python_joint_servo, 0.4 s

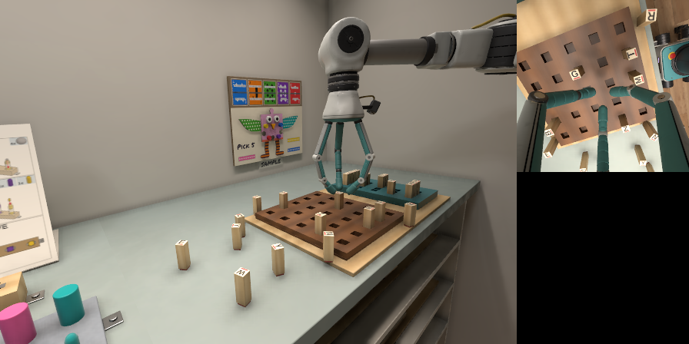R joints 104 43 -93 99 -83 92 101, 517 -130 93, -1 1 -100, -71 71 1, 26, tips 0 -20 199, 17 9 200, -17 10 199. Torso joints 288. Base. Camera 183 303 258, 81 -53 -23, -56 -83 -5
arm.servo_j([1.816, 0.752, -1.632, 1.732, -1.442, 1.597, 1.762])
arm.gripper.move(0.026)
arm.move_thumb(0.000, -0.020, 0.199)
arm.move_index(0.017, 0.009, 0.200)
arm.move_middle(-0.017, 0.010, 0.199)
torso.move(0.288)
base.move(0.000, 0.000, 0.000)

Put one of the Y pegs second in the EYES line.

arm.servo_j([1.797, 0.448, -1.601, 1.688, -1.443, 1.590, 1.691])
